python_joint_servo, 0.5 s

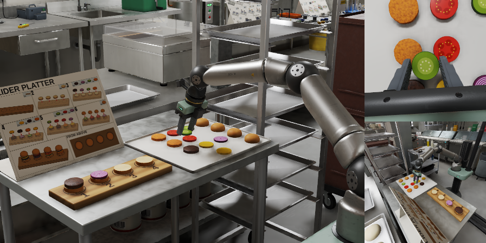R joints 28 57 51 61 132 -59 18, 776 -54 60, 34 0 -94, 0 -100 0, 45. Torso joints 459. Camera -555 1243 725, 68 -66 -32, -69 -72 0
arm.servo_j([0.484, 0.998, 0.884, 1.065, 2.302, -1.030, 0.321])
arm.gripper.move(0.045)
torso.move(0.459)

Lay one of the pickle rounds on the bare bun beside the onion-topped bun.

arm.servo_j([0.337, 0.926, 0.864, 1.189, 2.270, -1.002, 0.550])
